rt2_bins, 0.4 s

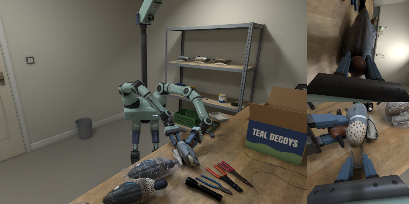R 540 208 788, 80 25 -54, 30 -95 0, 30. L 625 267 826, 70 -65 -30, 8 -34 94, 39. Camera 1633 13 1430, -95 4 -31, 4 100 -1

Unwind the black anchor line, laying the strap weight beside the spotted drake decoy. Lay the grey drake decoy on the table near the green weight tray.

0 121 125 174 122 133 141 201 113 141 181 110 132 122 255
